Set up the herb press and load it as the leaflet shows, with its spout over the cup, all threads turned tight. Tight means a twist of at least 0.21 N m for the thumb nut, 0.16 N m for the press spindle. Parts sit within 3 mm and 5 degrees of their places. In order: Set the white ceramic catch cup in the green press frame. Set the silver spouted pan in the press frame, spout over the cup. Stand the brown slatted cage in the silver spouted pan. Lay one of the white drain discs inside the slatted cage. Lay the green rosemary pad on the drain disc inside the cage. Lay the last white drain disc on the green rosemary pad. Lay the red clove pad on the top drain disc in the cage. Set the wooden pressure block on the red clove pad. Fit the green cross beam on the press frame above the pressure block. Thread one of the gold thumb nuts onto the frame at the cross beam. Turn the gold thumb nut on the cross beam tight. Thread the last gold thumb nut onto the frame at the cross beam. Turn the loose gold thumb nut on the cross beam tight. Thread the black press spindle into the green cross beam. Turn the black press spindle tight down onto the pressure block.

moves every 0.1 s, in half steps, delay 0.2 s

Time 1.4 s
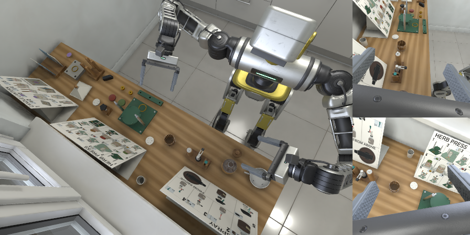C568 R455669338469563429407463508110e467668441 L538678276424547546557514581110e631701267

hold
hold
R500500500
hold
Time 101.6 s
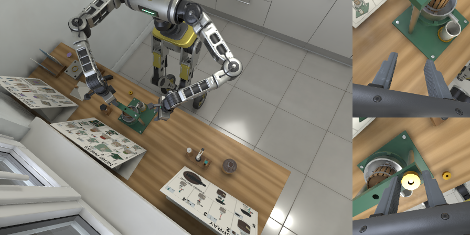C568 R381739364500600500425500567036e359671432 L437745344443582501502500600044e534697375

R500500500500390500500
R500500500500390500500
R500500500500390500500
R500500500500390500500
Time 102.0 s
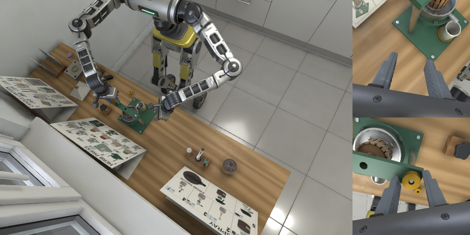C568 R381739364500600500402500479036e359672432 L437745344443582501502500600044e534697375

R500500500500392500500
R500500500500392500500
R500500500500390500500
R500502500500390500500
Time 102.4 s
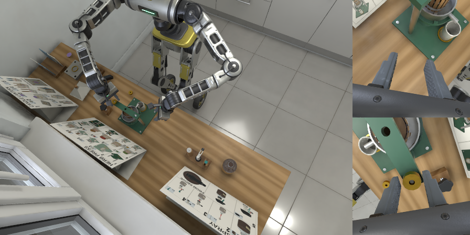C568 R381739364500600500450500414036e359673432 L437745344443582501502500600044e534697375

R500500500500390500500
R499500498500390500500e501494502
R500500500500392500500
R500500500500392500500
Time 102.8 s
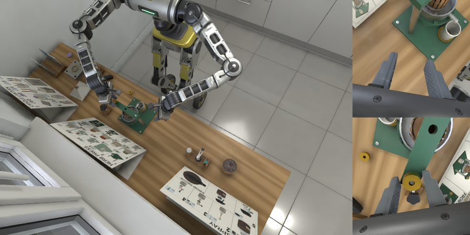C568 R381739364500600500531500405036e359674432 L437745344443582501502500600044e534697375

R500500500500390500500
R499500498500390500500
R500500500500398500483
R501500502500436500500
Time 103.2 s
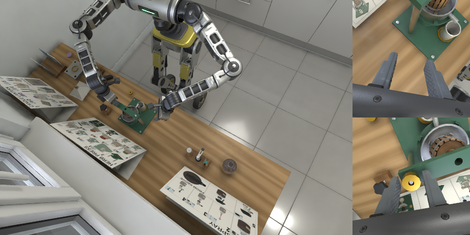C568 R381739364500600500586500449036e359674432 L437745344443582501502500600044e534697375

R501500502500476500500
hold
hold
R501500502500546500490
